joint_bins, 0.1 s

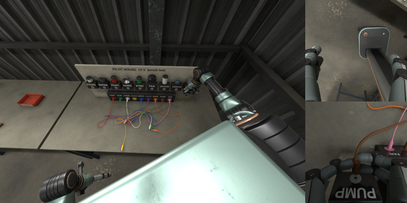R joints 10 49 85 46 -91 -71, 474 -532 176, 10 -4 -99, 39 92 0, 6, tips 0 -12 129, 12 10 130, -12 11 130. L joints -33 7 139 7 -105 91, 232 247 132, 0 -1 -100, -9 -100 1, 126, tips 0 75 145, 12 -74 147, -12 -74 147. Torso joints 906. Base. Head -26 53. Camera 118 -33 798, 54 -26 -80, -44 -90 0

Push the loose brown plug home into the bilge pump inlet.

131 126 124 126 127 125 0 128 128 128 128 128 128 128 128 128 128 128 128 128 128 128 255 128 128 128 128 128 128 128 128 128 128 128 128 128 128 128
